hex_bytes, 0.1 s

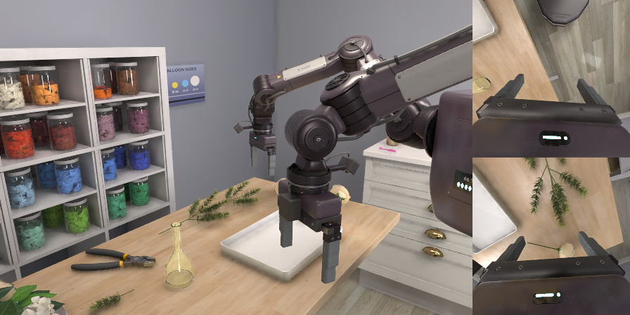R 83 391 1225, 0 100 0, -42 0 91, 110. L 110 333 554, 0 100 0, 42 0 -91, 110. Camera 532, 0 28 96, 100 2 0

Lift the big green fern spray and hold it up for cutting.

8037F886A8008008000007FF7FD869800800800000
